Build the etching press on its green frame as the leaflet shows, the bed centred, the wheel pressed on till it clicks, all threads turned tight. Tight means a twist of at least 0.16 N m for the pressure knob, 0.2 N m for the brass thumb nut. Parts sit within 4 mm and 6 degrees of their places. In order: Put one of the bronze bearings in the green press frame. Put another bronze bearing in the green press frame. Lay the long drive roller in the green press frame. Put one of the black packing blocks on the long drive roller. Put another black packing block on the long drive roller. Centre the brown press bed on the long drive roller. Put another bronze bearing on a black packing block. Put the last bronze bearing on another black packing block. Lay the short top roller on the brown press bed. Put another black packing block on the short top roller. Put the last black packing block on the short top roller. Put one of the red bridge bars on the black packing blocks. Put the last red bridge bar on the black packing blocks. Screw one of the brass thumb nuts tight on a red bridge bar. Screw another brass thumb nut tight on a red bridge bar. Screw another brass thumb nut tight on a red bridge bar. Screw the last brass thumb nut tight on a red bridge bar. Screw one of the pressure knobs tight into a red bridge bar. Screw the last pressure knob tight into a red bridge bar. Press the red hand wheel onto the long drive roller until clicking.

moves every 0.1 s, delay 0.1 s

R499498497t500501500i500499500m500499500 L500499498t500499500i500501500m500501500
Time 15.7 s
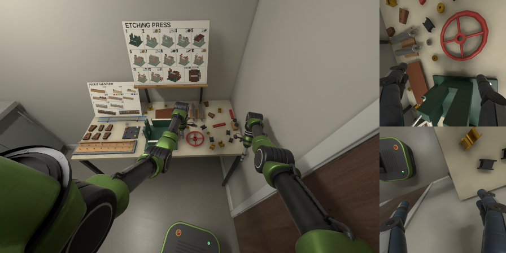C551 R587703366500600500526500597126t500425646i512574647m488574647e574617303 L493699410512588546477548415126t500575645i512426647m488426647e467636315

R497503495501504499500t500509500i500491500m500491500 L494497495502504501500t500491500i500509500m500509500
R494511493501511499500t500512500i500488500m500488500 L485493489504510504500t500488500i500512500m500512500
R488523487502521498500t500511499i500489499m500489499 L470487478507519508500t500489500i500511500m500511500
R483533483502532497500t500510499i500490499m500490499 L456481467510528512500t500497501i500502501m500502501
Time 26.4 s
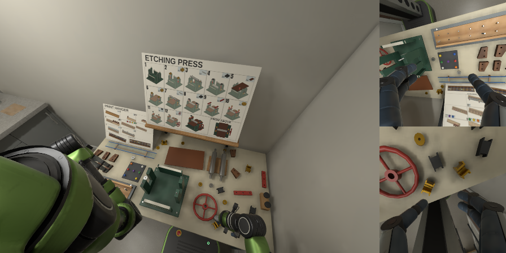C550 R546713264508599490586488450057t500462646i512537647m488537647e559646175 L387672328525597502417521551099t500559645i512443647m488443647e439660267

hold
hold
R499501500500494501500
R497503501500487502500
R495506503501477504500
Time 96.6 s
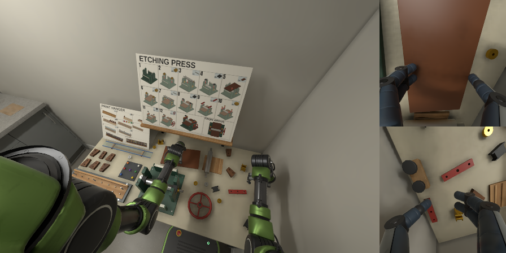C550 R598714317493600503410492542043t500470645i512530647m488530646e561660239 L485733374503599513515486598099t500559645i512442647m488442647e455660269

Lt500507499i500492499m500492499
Lt500522495i500478495m500478495
Lt500535487i500468489m500468489
Lt500534484i500469486m500469486
Lt500523486i500476486m500476486
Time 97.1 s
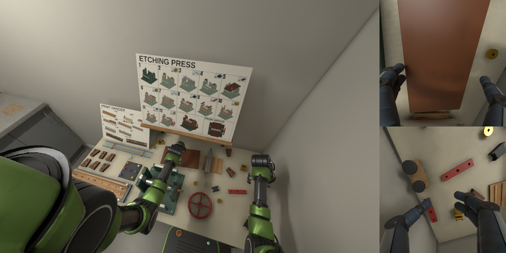C550 R598714317493600503410492542043t500470645i512530647m488530646e561660239 L485733374503599513515486598126t500587638i512416640m488416640e455660269

Li500486491m500486491
hold
hold
L499507501496501501500t500496503i500505503m500505503
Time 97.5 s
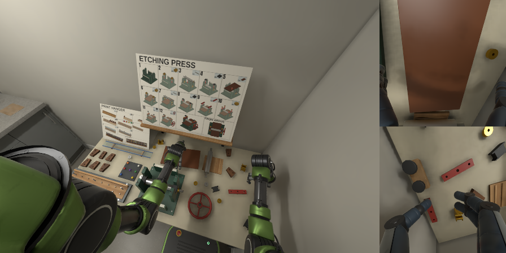C550 R598714317493600503410492542043t500470645i512530647m488530646e561660239 L485733374503599513515486598126t500603627i512398629m488398629e455660269

L499514502492501502500t500488508i500513508m500513508
L498520503491501503500t500496503i500503502m500503502
L499522502492500502500t500498501i500502501m500502501
L499520500t500496502i500504502m500504502
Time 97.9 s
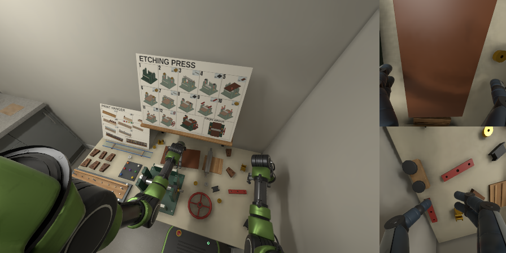C550 R598714317493600503410492542043t500470645i512530647m488530646e561660239 L485737374501600506516494599126t500596632i512405633m488405633e456659273

L499516499t500496503i500505503m500505503
L499509498t500496503i500504503m500504503
Lt500492505i500506503m500506503
L500501499t500498501i500502501m500502501
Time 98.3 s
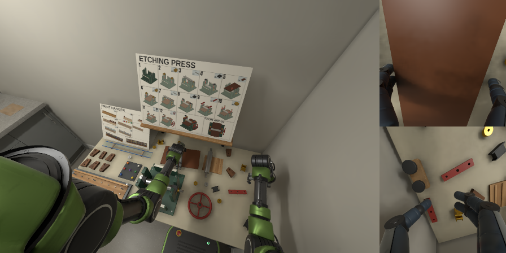C550 R598714316493600503410492542043t500470645i512530647m488530646e561660239 L485742374501600503515497599126t500591635i512410636m488410636e458658277

hold
hold
Lm500499500
Lt500477510i500505505m500505505
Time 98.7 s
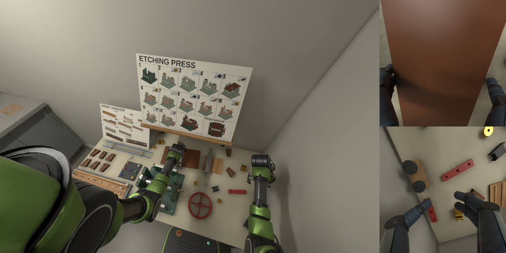C550 R598714317493600503410492542043t500470645i512530647m488530646e561660239 L485743374501600503515497599126t500590636i512411637m488411637e458658277

Lt500477510i500516507m500516507
Lt500477509i500516508m500516508
Lt500477507
hold
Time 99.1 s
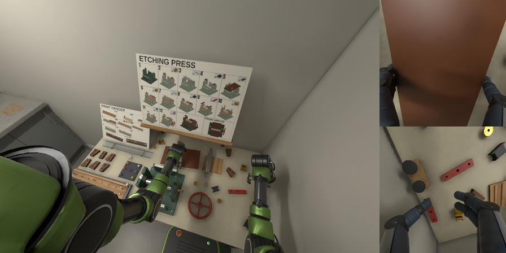C550 R598714317493600503410492542043t500470645i512530647m488530646e561660239 L485742375501600503516497599126t500580641i512413639m488413639e458658278

hold
hold
Lm500515508
Li500515508
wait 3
L499493498
L499485498501500501500
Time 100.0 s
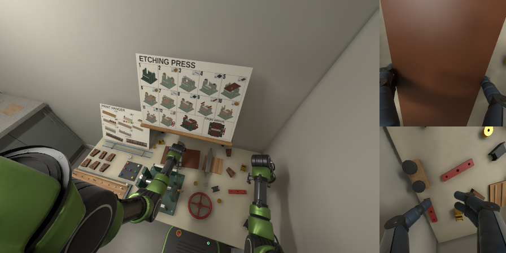C550 R598714317493600503410492542043t500470645i512530647m488530646e561660239 L485742375501600503515497599126t500579641i512412638m488412638e458658278

L500474497503499501500
L502463496505498502500
L501451492508497503500
L500443487510496504500
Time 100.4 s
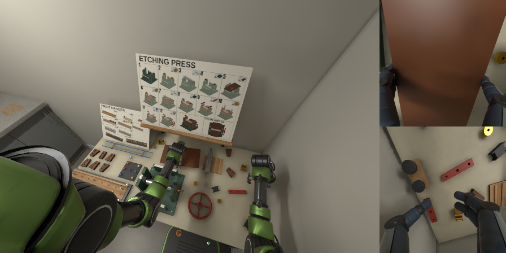C551 R598714316493600503410492542043t500470645i512530647m488530646e561660239 L485735373499600506514494599126t500579641i512412639m488412639e457659273

L497438483511495504500
L495439480511494504500
L492441477511493503500
L489443474511493503500
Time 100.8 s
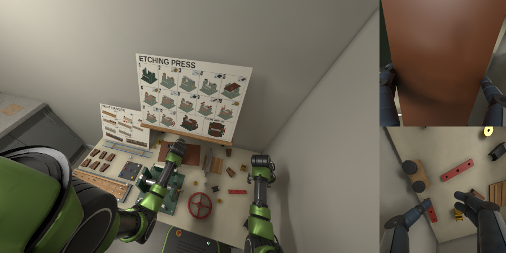C550 R598714316492600503410492542043t500470645i512530647m488530646e561660239 L484716369494598518509482598126t500579641i512412639m488412639e454661262

L485445470511492503500
L482447466511492503500
L478450463510490502500
L475453462508489502500
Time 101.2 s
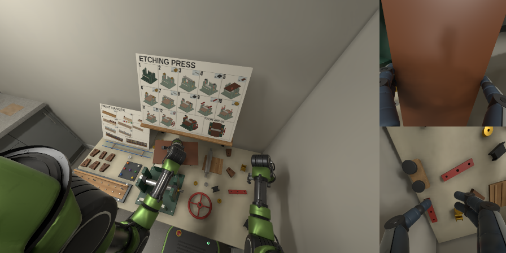C550 R598714316492600503410492542043t500470645i512530647m488530646e561660239 L479698359489595530501470595126t500578641i512412639m488412638e449661250

L471457461506486501500
L468461461504484501500
L464467460502479500500
L461473460501475499500
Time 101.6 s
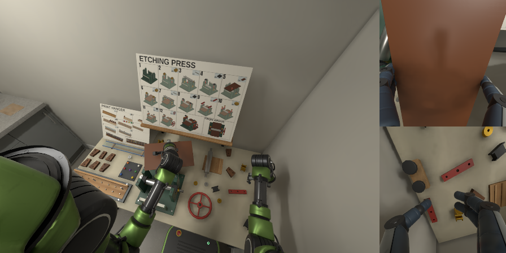C550 R598714317492600503410492542043t500470645i512530647m488530646e561660240 L470684347483592535487463592126t500578641i512412638m488412638e442659239

L461480460500471498500
L464485461500469498500
L469490463501468498500
L473493463502467497500
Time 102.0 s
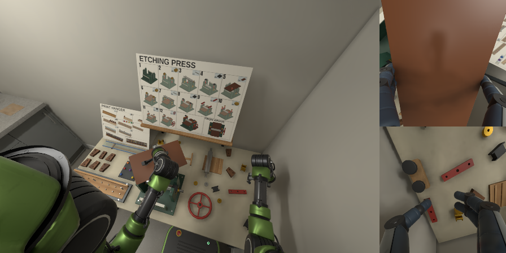C550 R598714317493600503410492542043t500470645i512530647m488530646e562660240 L457678335476593529458463583126t500578641i512412638m488411638e438657232

L476496465503467497500
L477499466503467497500
L477503468502468497500
L478507469502469497500
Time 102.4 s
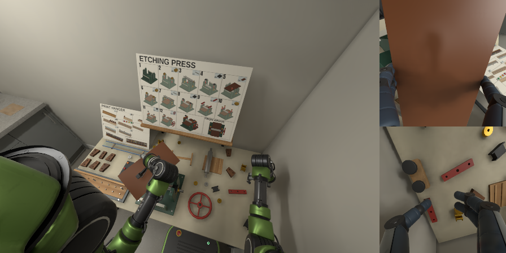C550 R598714317493600503410492542043t500470645i512530647m488530646e561660240 L449677324470593523430463560126t500578641i512412638m488411638e436656230

L482509467501472495500
L488510464501476493500
L496511459500483490500
L502514456499488487500
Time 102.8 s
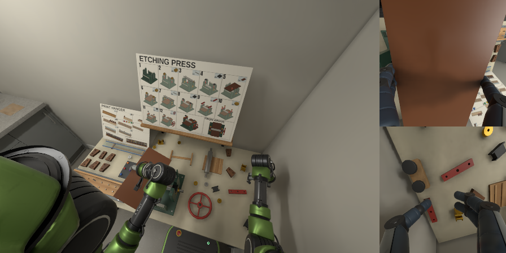C550 R598714317493600503410492542043t500470645i512530647m488530646e561660240 L443680313470594515412467535126t500578641i512412638m488412638e435655226

L507524460497493485500
L509534468496495485500
L509541479495497488500
L508542488495498490500
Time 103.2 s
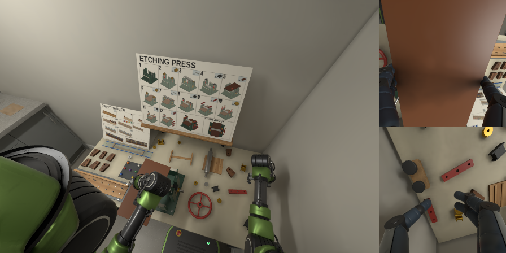C550 R598714317493600503410492542043t500470645i512530647m488530646e562660240 L446689301485598511406482528126t500578641i512412638m488412638e429650217

L506539494495499492500
L504535497496499494500
L503531499497499495500
L502527500497499496500
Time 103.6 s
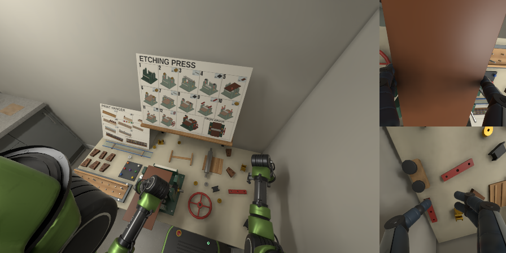C550 R598714317493600503410492542043t500470645i512530647m488530646e562660240 L448702299493600505404492527126t500578641i512412638m488412638e430649214

L502522500
L501519500498500498500
L501516500498500498500
L501513501
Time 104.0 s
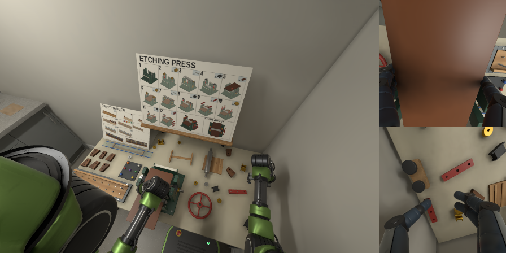C550 R598714317493600503410492542043t500470645i512530647m488530646e562660240 L448710299496600502404495527126t500578641i512412638m488412638e433650215

L501508501
hold
hold
hold
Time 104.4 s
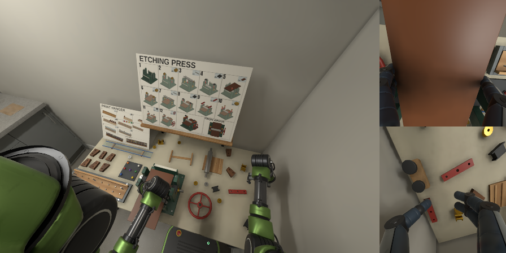C550 R598714317493600503410492542043t500470645i512530647m488530646e562660240 L449714300497600501404497527126t500578641i512412638m488412638e434651215

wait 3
L499503497500499500500
L499508497
L499512496
L500513497501499499500
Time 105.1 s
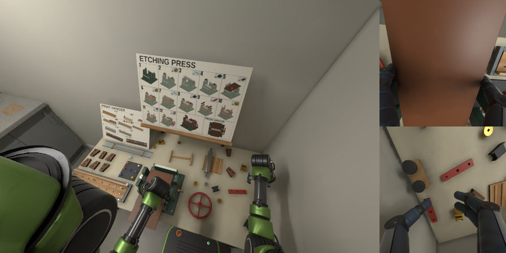C550 R598714317493600503410492542043t500470645i512530647m488530646e562660240 L448715300497600501403497526126t500578641i512412638m488412638e434651215

L500512498
L500510498
L500506499
hold
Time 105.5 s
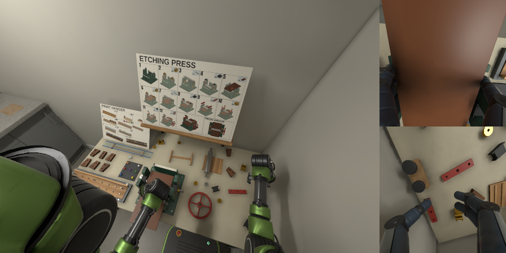C550 R598714317493600503410492542043t500470645i512530647m488530646e562660240 L448719299497600502403497525126t500578641i512412638m488412638e434651215

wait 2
L500501499t500489504i500508504m500508504
L500500499500501501500t500499500i500500501m500500501
L501491498t500501500i500499499m500499499
L502482497500500500500t500502500i500498498m500498498
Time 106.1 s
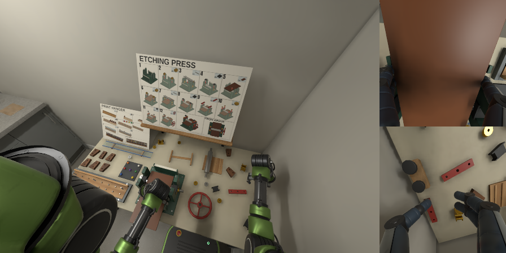C550 R598714317493600503410492542043t500470645i512530647m488530646e562660240 L448720299497600502403497525126t500580641i512410638m488410638e434651215

L501478494t500503500i500497497m500497497
L499480488499500500500t500509496i500493494m500493494
L494487473498502500500t500513492i500491494m500491494
L490494458496503500500t500509494i500496497m500497497
